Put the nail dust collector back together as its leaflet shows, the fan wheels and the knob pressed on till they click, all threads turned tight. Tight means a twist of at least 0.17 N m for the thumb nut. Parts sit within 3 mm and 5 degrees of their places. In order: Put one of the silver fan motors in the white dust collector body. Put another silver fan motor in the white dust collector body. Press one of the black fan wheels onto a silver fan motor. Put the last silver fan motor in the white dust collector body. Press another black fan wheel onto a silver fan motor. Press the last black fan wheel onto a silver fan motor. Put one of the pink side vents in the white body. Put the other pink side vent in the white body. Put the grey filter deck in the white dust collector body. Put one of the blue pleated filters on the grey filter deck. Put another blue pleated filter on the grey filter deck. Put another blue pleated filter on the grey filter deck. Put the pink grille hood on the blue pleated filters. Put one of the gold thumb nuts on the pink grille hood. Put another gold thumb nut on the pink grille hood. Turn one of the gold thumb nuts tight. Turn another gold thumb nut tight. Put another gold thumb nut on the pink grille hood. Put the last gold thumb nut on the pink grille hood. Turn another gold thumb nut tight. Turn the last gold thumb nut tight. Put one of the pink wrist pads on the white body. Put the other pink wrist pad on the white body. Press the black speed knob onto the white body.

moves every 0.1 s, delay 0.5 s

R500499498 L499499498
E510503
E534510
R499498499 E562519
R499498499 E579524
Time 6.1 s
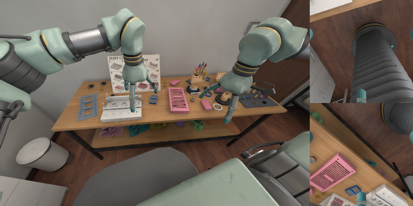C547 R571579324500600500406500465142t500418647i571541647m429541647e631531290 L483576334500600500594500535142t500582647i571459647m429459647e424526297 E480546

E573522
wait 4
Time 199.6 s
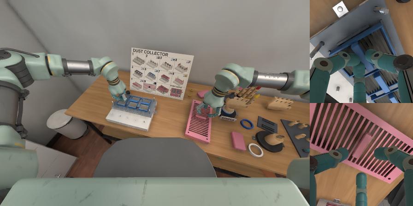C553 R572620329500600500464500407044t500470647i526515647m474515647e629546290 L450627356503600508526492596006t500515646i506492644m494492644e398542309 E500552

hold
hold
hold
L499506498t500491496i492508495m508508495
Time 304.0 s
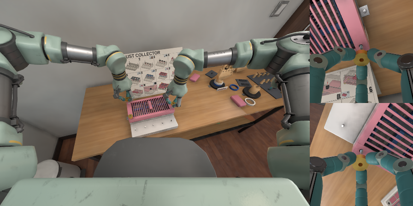C553 R526612336493600495473503596018t500483645i513508646m484509646e594534316 L462612344500600500411500455019t500519646i516491646m486493646e405528310 E500552

R497507499t499518490m525486483 L501513501
R498507499t499518490i477488485m526486483 L501514501
R499507498t499518491 L500511500
R500508498t499517491 L500509500
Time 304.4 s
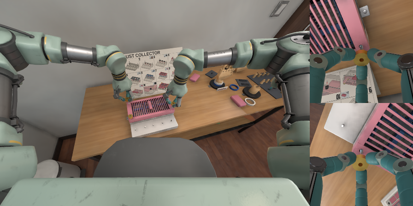C553 R526612336493600495473503596018t500483645i513508646m484509646e594534316 L461612344500600500411500455019t500519646i516491646m486493646e405528310 E500552

R500508498t499517491 L500507499
R500508499t499517491 L500506499
R500507499t499517491m526485482 L500505499e503502502
R500507499t499517491 L500504499
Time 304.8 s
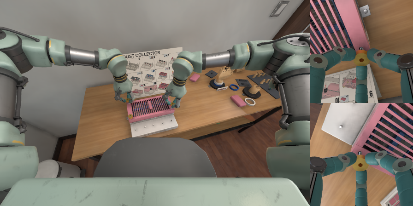C553 R526615337493600496473502596017t500484645i513508645m484509646e593536316 L462616345500600500411500455019t500518645i516491645m486493646e405531311 E500552

R500506499t499517491 L500503499
R500505499t499517491
Rt499517491
Rt499517491
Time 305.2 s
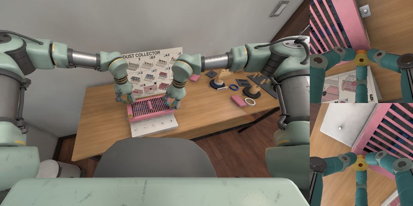C553 R526618336493600496473502596017t500484645i513508645m484509646e593538317 L462619345500600500411500455019t500518645i516491645m486493646e406533312 E500552

Rt499517491
Rt499517491
Rt499517491
Rt499517491m527485482
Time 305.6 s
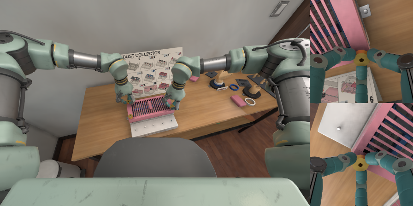C553 R525620336493600496473502596017t500484645i513508645m484509646e593539317 L462620345500600500411500455019t500518645i516491645m486493646e406532312 E500552

Rt499517491
Rt499517491
Rt499517491
Rt499517491m527486482 L500499499
Rt499517491
Rt499517491i477489485
Rt499517491m527485481
Rt499517491
Rt498517491
Rt498517491m526485482
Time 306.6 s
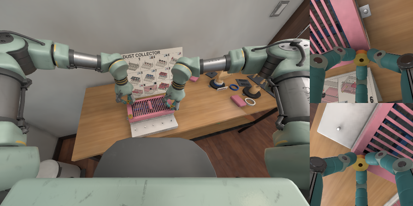C553 R525620337493600496473502596017t500484645i513508645m484510646e593539317 L462620345500600500411500455019t500518645i516491645m486493646e406533312 E500552

R500500499501500498500t498517491 L500500498
R501502499503500494500t498517491 L500502498
R502504499504511492500t498517491 L500503498501512500500i484508492m518511488
R502503499503532493500t498517491 L500503498501534500500
R502501499501554496500t498517491m527485481 L500501498500556500500t500485493i482510490m521512486
R502501499500568499500t498517491 L500501498500572501500t500483492i480512488m523513484
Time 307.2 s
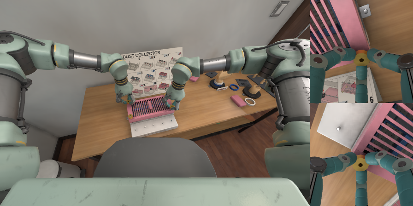C553 R525620337493600496473502596017t500484645i513508645m484509646e593539317 L462620345500600500411500455019t500518645i516491645m486493646e406533312 E500552

R503501499500575500500t498516491 L501501498500579501500t500482491i478513486m526515482
R502501498500577500500t498516491i477490485 L500501498500581501500e507493502
R502501498499578500500t499516491m527484481 L500501498500582501500
R502501498499578500500t499516491m526484481 L500501498500582501500
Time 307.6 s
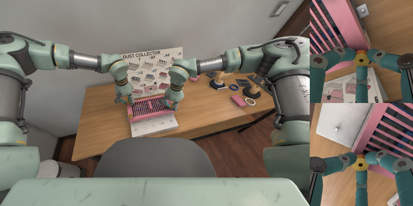C553 R526621337499600500494500600017t500484645i513507645m485510646e590538318 L462621345500600501403500477018t500518645i515491645m486493645e406533312 E500552

R502501498499578500500t499516492m525484482 L500501499500583501500
R502501497499578500500t499516492i476491486 L500501499500583500500
R501501497499578500500t499516492 L500501499500583500500
R501501497499578500500t499516492m526483481 L500501499500582500500
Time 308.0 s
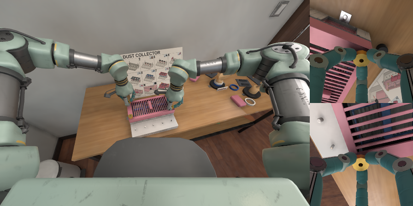C553 R526621337499600501564500577017t500484645i514507645m485510646e592543318 L462621345500600501416500554018t500517645i515492645m486493645e407530312 E500552

R501501497499578500500t499516492 L500501499500582501500e507495502
R500501497499578500500t499516492 L500501499500583501500
R500500497499578500500t499516492m525484482 L500501499500583501500
R500501497499578500500t499517491m526484481e499527499 L501501499500583500500i477511487
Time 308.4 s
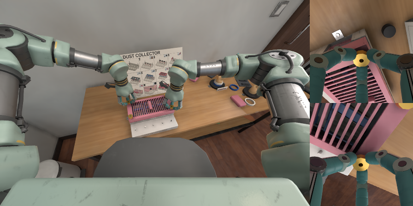C553 R526621337499600501600501509017t500484645i514507645m485510645e593548318 L462621345500600501483500599018t500517645i515492645m486493645e408529312 E500552

R499500497499578500500t499517491 L501501499500583500500e499506501
R499501498499577500500t499516492 L501501499500582500500
R499500498500577501500t499516492i476492486 L500501499500582500500
R499500498500577501500t499516492 L500501499500582500500
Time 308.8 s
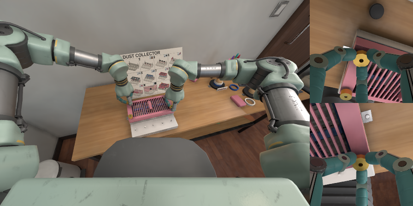C553 R526621337500600501576501435017t500483645i514507645m485509645e593553318 L461621345500600500562500579018t500517645i515492645m486493645e409527312 E500552

R499500498500578501500t499516492m525483482 L500501499500583500500
R499500499500578500500t499517491 L500501499500583500500
R499500499499578500500t499517491m525484482 L501501499500583500500e501504502
R499500500500578500500t499517491m525485483 L501500499500583500500
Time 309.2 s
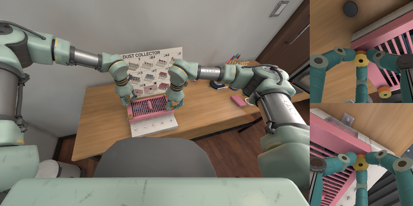C553 R526621337500600500509500400017t500483645i514507645m485510645e594560317 L461621345500600500600500508018t500517645i515491646m486493645e409527312 E500552

R499500500500578501500t499516491 L501501499500583500500m527514482
R499500500500578500500t499516492e496520497 L500501499500583500500
R500500500500578501500t499516492m525484482e497513498 L500501499500583500500
R500500500500578500500t499516491 L500500499500582500500
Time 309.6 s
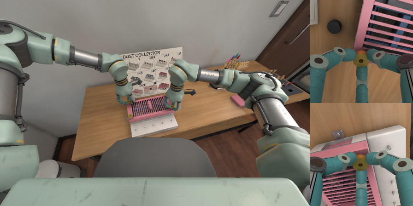C553 R526621337500600500436500423017t500483645i513508645m484509646e593566317 L461621345500600500573500431018t500517645i515491645m485493645e410526312 E500552

R501500501500568500500t499508496i487495494m514491492 L501501498500571500500t500491496i489506494m515507492
R501500500500550500500t500499500i499500500m501500500 L501501498500551501500t500499500i499500500m500501500e512490502
R501500500500530500500t500498500i501501500m499501500 L500501498500531501500t500501500i501499500m499499500e512487501
Rt500498500i502501500m498501500 L500500499t500503500i502499500m498499500
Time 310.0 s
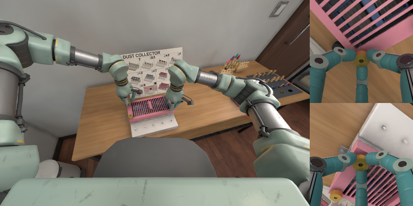C553 R526621337500600500400500492017t500483645i513508645m484509646e592572316 L461621345500600500498500400018t500517645i515491645m485493646e410526313 E500552

Rt500497500i502502500m497501500 Lt500504500i503499500m498498500
R501500500t500494501i506504500m494502500 Lt500506500i506497500m495496500
Ri507504500 Lm495496500
Rt500496501 Lt500504500
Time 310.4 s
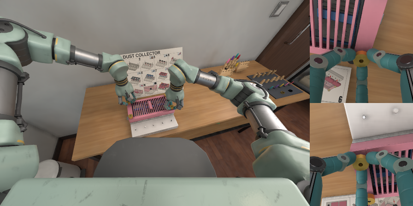C553 R526621337500600500413500549021t500482645i515508646m484511646e592575315 L462621345500600500441500420021t500518646i515490646m483492646e412524313 E500552

Ri503502500 Lt500502501i502499501
R500499499500488500500t500498500 L501499498501488499500e496508501
R500499499500466500500 L501499499501466499500e489518501
R500499499501444500500t500499500 L500499499500443499500e486523501
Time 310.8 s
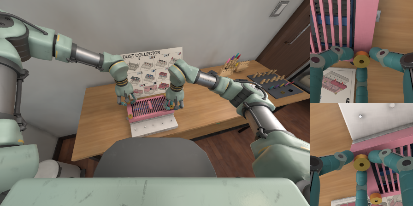C553 R526621337500600500415500553032t500476646i520512646m479513646e591576315 L461621345500600500436500423032t500524646i520488646m479489646e413522312 E500552

R500498499501429500500 L499499499500428499500
R500499498500422500500 L499499499500422500500
R500498498500419500500 L500499498500419500500
R500498499500419500500 L500499499500419500500
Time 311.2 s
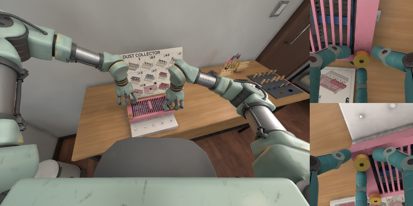C553 R526621337500600500411500545037t500474646i523514646m477513646e591575315 L462621345500600501443501418036t500526647i522486647m477487646e412523312 E500552

R500498499500419500500 L501499499500418499500
R500499499500419500500 L500499499500418499500
R500499499500418500500 L500499499500418499500
R500499499500418500500 L500498499500418500500
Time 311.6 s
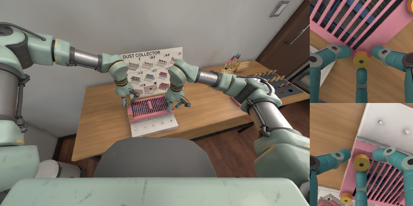C553 R526621337500600500404500473037t500474646i523514646m477513646e593568316 L462621345500600501514501401036t500526647i522486647m477487646e409528312 E500552

R501498499500418500500 L500499499500419500500
R501498499500419500500 L500499498500419500500
R501499499500419500500 L500499498500419500500
R500499499500419500500 L500498499501418500500
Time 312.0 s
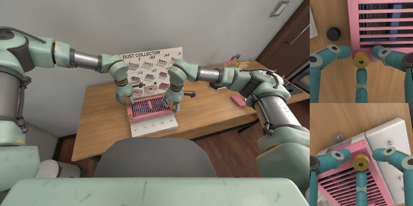C553 R526621337500600500455500411037t500474646i523514646m477513646e593560317 L462621345500600500583500444036t500526647i522486647m477487646e407531312 E500552

R500499499500418501500 L500499499500418500500e498510501
R500498499500418501500 L500499499501418500500
R500499499500418501500 L500499499500418499500
R500499499501419500500 L500499499500418499500
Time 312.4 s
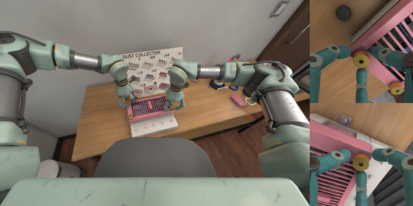C553 R526621337500600500536500407037t500474646i523514646m477513646e593553318 L462621345500600500597500523036t500526647i522486647m477487646e406533312 E500552

R500499499501419500500 L500499498500418499500
R500498499501419500500 L500498499500418500500
R500498499500418500500 L500499498500419500500e499511501
R501498499500418500500 L501499499500419500500
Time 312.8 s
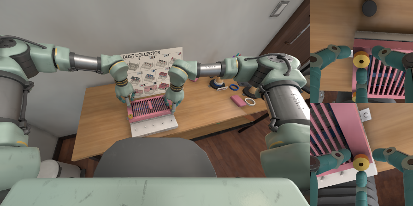C553 R526621337500600500593500464037t500474646i523514646m477513646e593547318 L461621345500600501548500588036t500526647i522486647m477487646e405536312 E500552

R501499499500418500500 L501499499500418500500
R501499499500419500500 L501499499500418499500
R500499499500419500500 L500498499500418500500
R500499499500419500500 L500499499500418499500
